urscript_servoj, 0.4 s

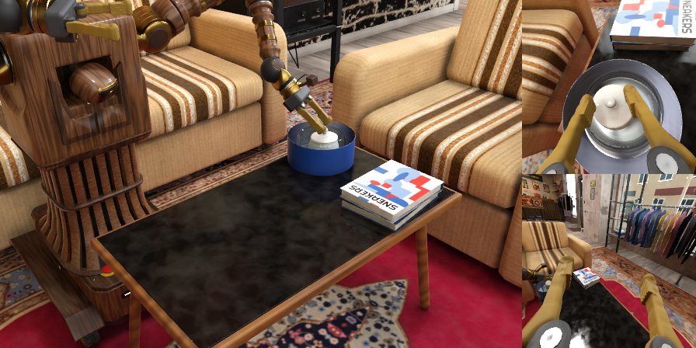R joints 146 48 61 126 28 17 109, 455 -38 948, 64 76 -7, 75 -65 -14, 100. L joints 164 66 -24 119 18 38 115, 426 545 542, 64 34 -69, 47 -88 0, 45. Torso joints 18. Camera 1381 -459 1189, -67 54 -51, 64 77 -2
servoj([2.5567, 0.8331, 1.0579, 2.1981, 0.4865, 0.2906, 1.9034]) # right
rq_move(0) # right
servoj([2.8616, 1.1520, -0.4138, 2.0789, 0.3172, 0.6552, 2.0035]) # left
rq_move(140) # left
set_torso([0.018])

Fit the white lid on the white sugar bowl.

servoj([2.9992, 0.8100, -0.5933, 2.2666, 0.2254, 0.5615, 2.3240]) # left
rq_move(101) # left
